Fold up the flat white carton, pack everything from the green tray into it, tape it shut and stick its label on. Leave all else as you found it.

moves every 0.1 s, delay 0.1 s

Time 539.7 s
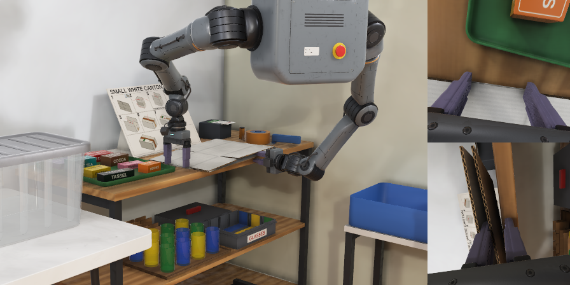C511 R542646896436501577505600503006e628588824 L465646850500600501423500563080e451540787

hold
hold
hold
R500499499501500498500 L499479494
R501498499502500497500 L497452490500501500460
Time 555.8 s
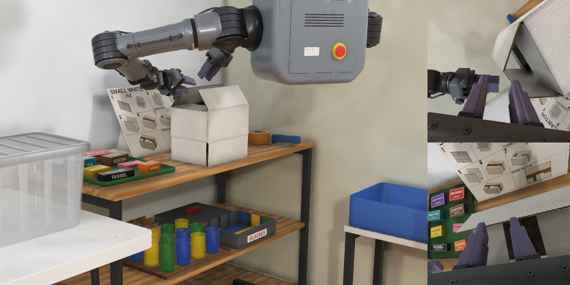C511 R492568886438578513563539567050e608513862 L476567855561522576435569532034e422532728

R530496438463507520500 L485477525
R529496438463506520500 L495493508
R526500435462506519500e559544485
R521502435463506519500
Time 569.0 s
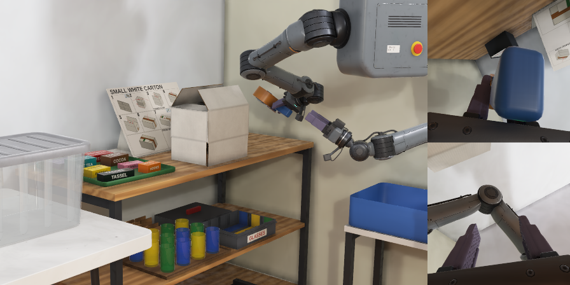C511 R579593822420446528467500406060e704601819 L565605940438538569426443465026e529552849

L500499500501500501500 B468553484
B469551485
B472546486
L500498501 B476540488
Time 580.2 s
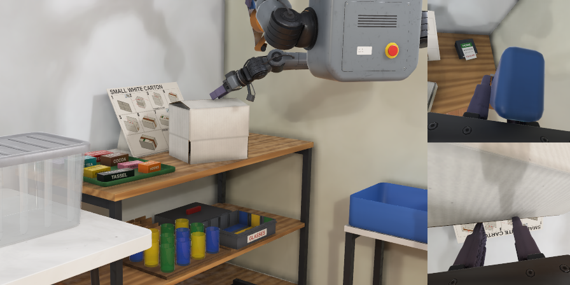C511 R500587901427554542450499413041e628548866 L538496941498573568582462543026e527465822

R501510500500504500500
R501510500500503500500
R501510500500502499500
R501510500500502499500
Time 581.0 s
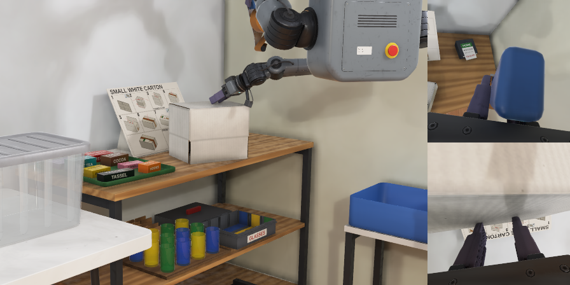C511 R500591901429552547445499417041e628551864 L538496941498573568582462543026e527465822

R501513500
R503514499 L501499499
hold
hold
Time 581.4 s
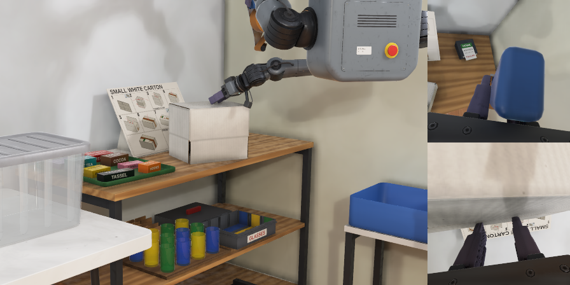C511 R500591902428551547445500417041e628551864 L538495942498573568582462543026e527465822

R503514499
L501502499500500500500
L503522494499500503500
L505544488497500506500
L506555485495500508500
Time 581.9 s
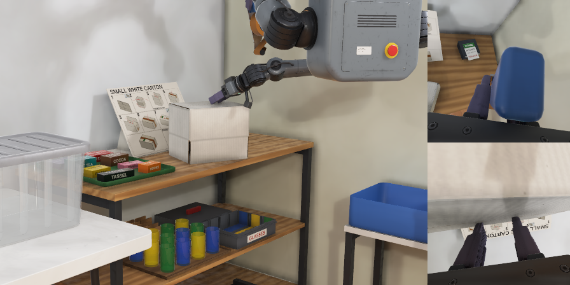C511 R500591902428551547445500417041e628552864 L539505939493574567584468544026e523466822

L507556485495500508500
L507556485495499508500
L506556485495499509500e503508508
L507555485495500509500
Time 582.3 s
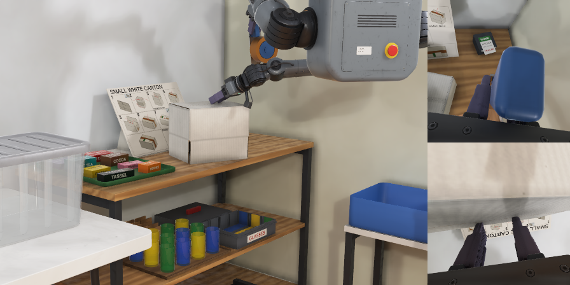C511 R500591902428551547445500417041e628551864 L541530933482577561587484547026e522470824

L506555485495500508500
L505554485495500508500
L503551484495500507500
L494536485497500504500
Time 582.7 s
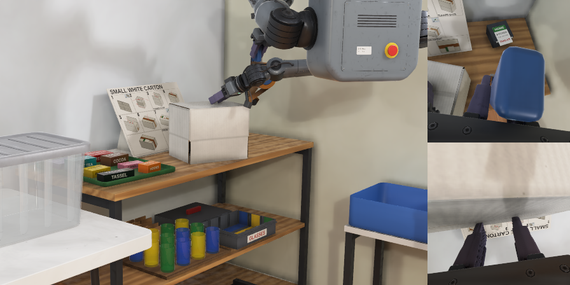C511 R500591902428551547445500417041e628551864 L543554927472578555588499547026e524477830

L484520485499500502500
L480507487e485496492
L483502489e487495492
L483500489e481501492
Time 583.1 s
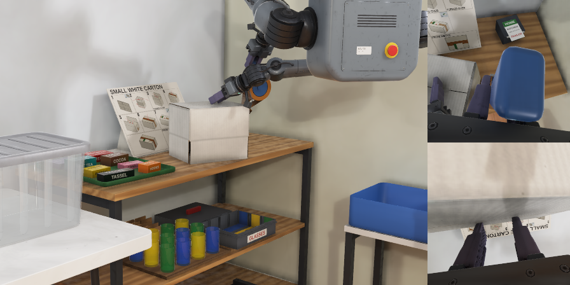C511 R500591901428551547445500417041e628551864 L535560922470578554588501547026e518477827

L482500489e477505491
L488499492e484505494
L493499494
L497493496
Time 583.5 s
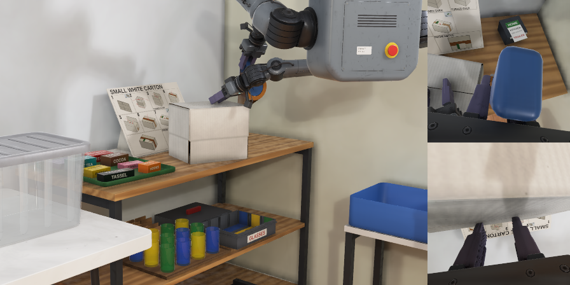C511 R500591902428551547445500417041e628551864 L531559919473578556588497547027e510479824

L497485497
L495480497498499502500
L493478495499499500500
L489479493501500498500
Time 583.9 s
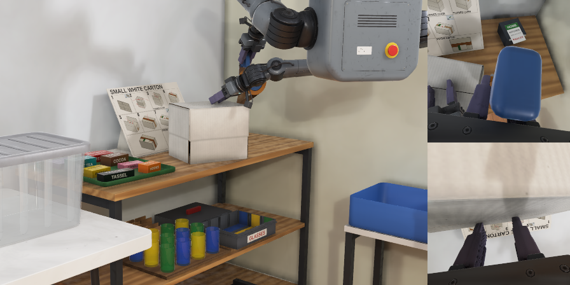C511 R500591902428551547445500417041e628551864 L530551918474579556588495547027e508476821

L486482491502500496500
L484486490503499495500
L484491490503499495500
L481497488503500494500
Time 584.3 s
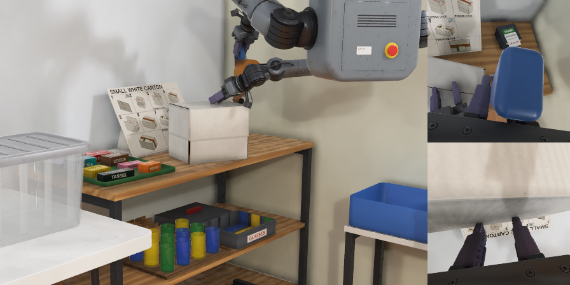C511 R500591902428551547445500417041e628551864 L523545915481577560587484547026e498476812

R504513499498500497479 L477500487503500493500
R505504494498498497500e502497503 L480502488503500493500
R507495487498497497500e507496506 L486503491503500495500e483506482
R514491477499498499500e516502507 L485504491503500495500
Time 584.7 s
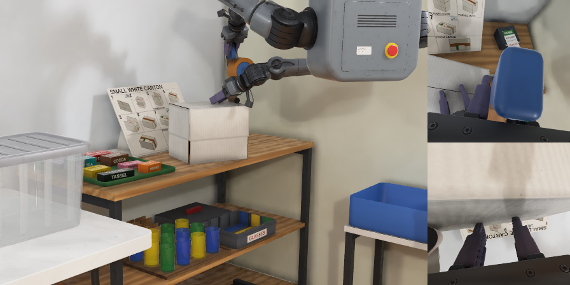C511 R502591899428553545447500415041e629551866 L515545910489575565585473545026e487479801

R520492468e524507508 L480505489503500493500
R519502470 L477506487504500492500
R512508479 L474507485504500491500
R505512490 L468508483504500490500
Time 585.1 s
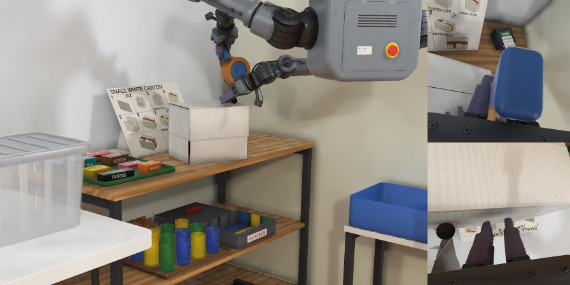C511 R509590887428553545447500415020e638554868 L505546905499571570581459543026e476487788

R501516497 L462509480505500489500
R501514499 L455511476506500488500
R503514499 L447513471506500487500e484532448
L441515467506500487500
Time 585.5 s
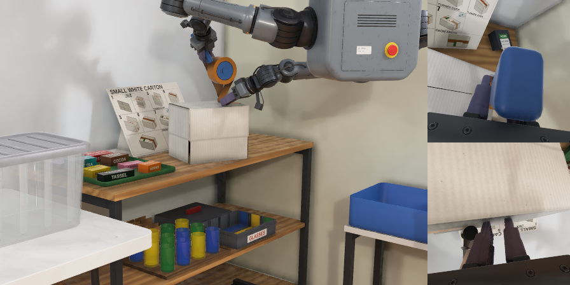C511 R508591887427551545447499415020e638555868 L485550895513563577571440538026e467501767

L438516465506499488500
L436518465507499487500
L436521465507499486500
L438523466507499486500
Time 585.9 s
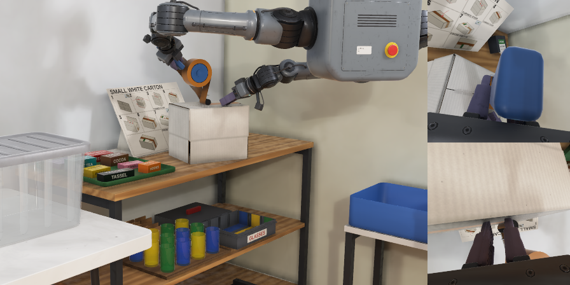C511 R508591887426550545447499415020e638555868 L457557879526548584554421529026e466514749

L442524469507499487500
L448523473506499488500
L455521477505499490500
L462518481504499492500
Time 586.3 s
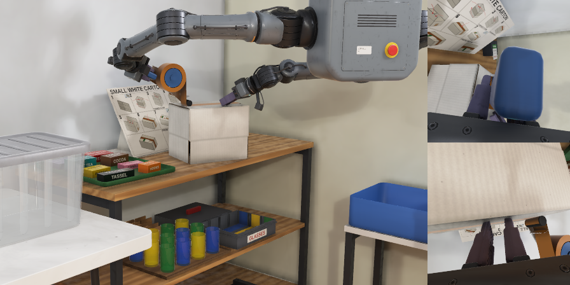C511 R508591887427550545447499415020e638555868 L433566867534531589535408518026e466519749

L468515484502500495500
L479515490501500498500
L492514496
L504514502
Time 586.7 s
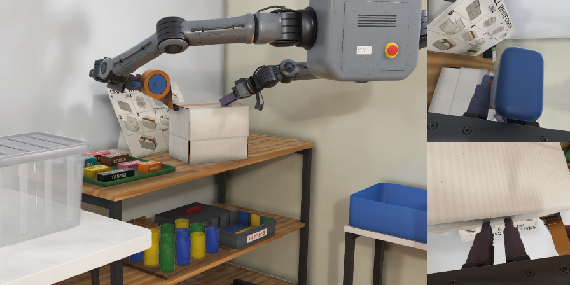C511 R508591887427550545447499415020e638555868 L423573861536527589531406517026e466525757

L513509506
L515508507
L508513503
L506510503500500499500
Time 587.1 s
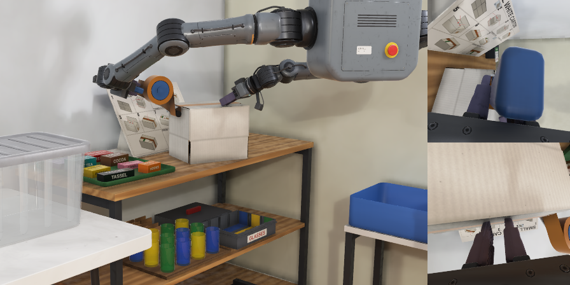C511 R508591886426550545447499415020e638555868 L426578863535528589532407517026e466526758

L508499504498500503500
L509489504497500506500
L509486503496500507500
L509487502496500507500
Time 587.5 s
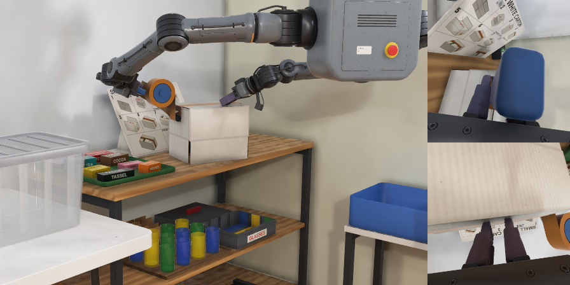C511 R508591887426550545447499415020e638555868 L429576865531537588542412523026e466520754

L511485503494500510500
L516480506492500514500
L521476509491501516500e500495492
L527477512489501518500
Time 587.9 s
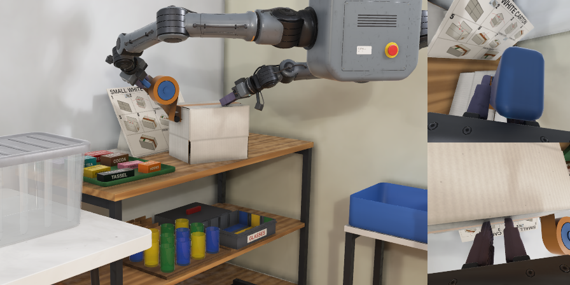C511 R508591887426550545447499415020e638555868 L435568869521554582560427533026e466516749

L531479513489500519500
L524485510494500512500
L513496504
L505500501
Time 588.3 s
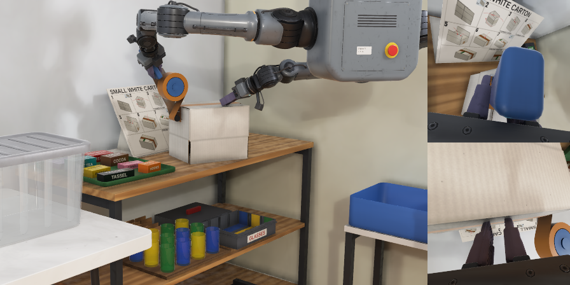C511 R509591887427550545447499415020e638555868 L445562873508566575573445540026e466513750

L500500499
L489499493502501497500
R505511497498500497510 L478494487502500496500
R515498486498502502500 L476474486503500495500
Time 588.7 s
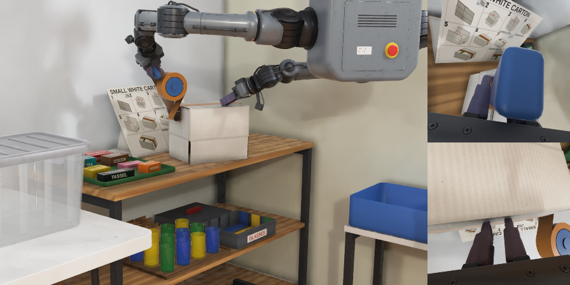C511 R509591886427551545447499415020e639555868 L440561870511565576572442539026e466513749

R526484475497504508500e528503508 L482454491504500493500
R529482471497505513500e530497511 L492452499504499493500
R527493472497506516500e526497508 L498457508503499496500
R527502470497506517500e517496505 L502462510502500497500
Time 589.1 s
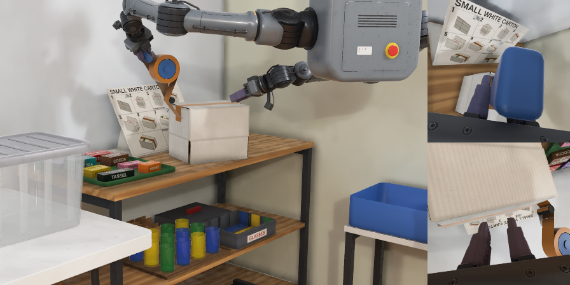C511 R521587874422539549442486420030e651556871 L435543869516560578567435536026e466510751

R526503470497506517500e505494504 L505467513501500499500
R525502473497506516500e493495501 L509472517
R524502475497506515500e488508493 L512474519500500501500
R525502474498506516500e491531480 L512473520
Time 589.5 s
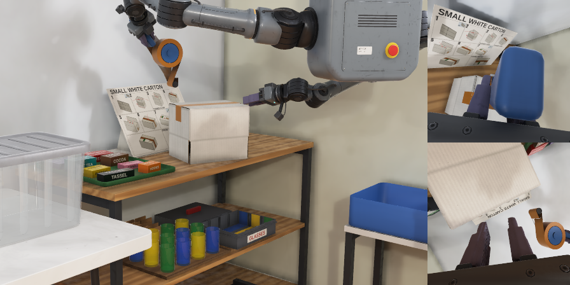C511 R532587862419523554441468426030e650556871 L439530876515560578568436536026e466504758

R530503469497507519500e500555464 L514470522500500501500
R534503466497508521500e512567451 L517467524499500501500
R535503466497509521500e523568440 L517467525499500502500
R536503467497509521500e532561431 L516467526
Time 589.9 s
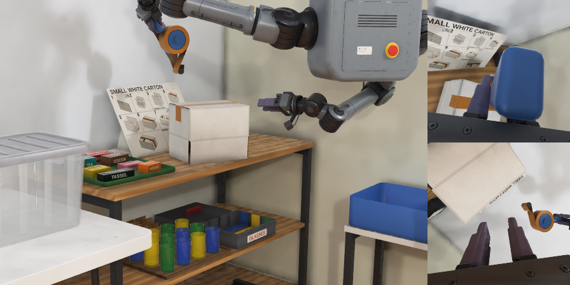C511 R546589848421503562446447434030e656582852 L446516886513562577570439537026e469495768

R537502466498509521500e535550427 L514469524500500501500
R540503462497510523500e535540421 L509481514
R543504458496510525500e534530415 L503493504
R546505454496510527500e532519411
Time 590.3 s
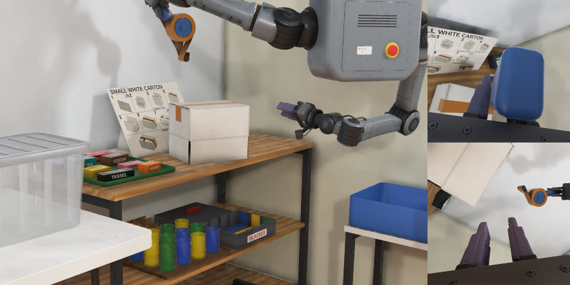C511 R564590831433483573459427445030e671600818 L450508893512563576571440538026e472489776

R546505455497510526500e528508412
R530503470499507517500e516501441
R511501489e505499478
hold
